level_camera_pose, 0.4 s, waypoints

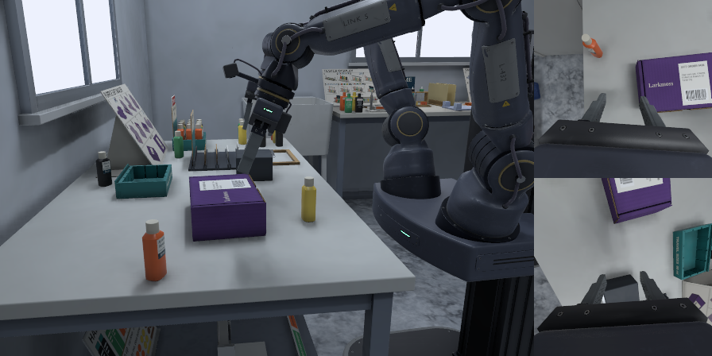R -25 181 1158, -25 97 -5, -97 -25 -1, 60. L -40 183 762, -38 92 -7, -1 7 100, 60. Base. Camera 353, 0 27 96, 100 0 0
R494545540475597495403475499060 L490546440462592493499507600060 B500500500

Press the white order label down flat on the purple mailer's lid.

L500543424463593493505510599060
